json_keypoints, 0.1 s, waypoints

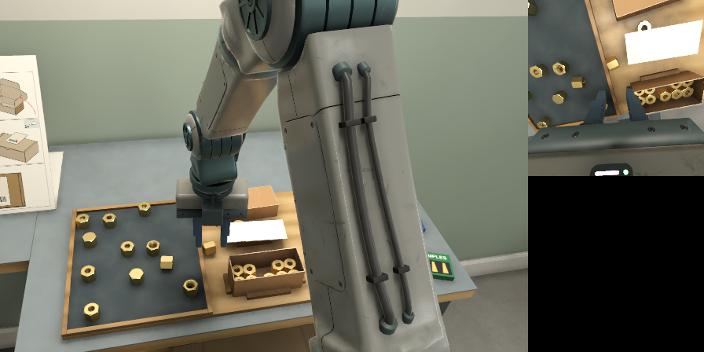R 505 67 892, 0 0 -100, -16 -99 0, 31. Base. Camera -36 171 1509, 72 -25 -65, -25 -96 9
{"arm": {"points": [505.3, 67.4, 1011.6, 509.2, 92.7, 891.6, 500.8, 42.2, 891.6]}, "base": [0.0, 0.0, 0.000]}

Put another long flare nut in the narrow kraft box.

{"arm": {"points": [544.5, 159.0, 990.8, 554.1, 183.4, 871.0, 535.4, 135.8, 870.7]}, "base": [0.1, 0.0, 0.000]}
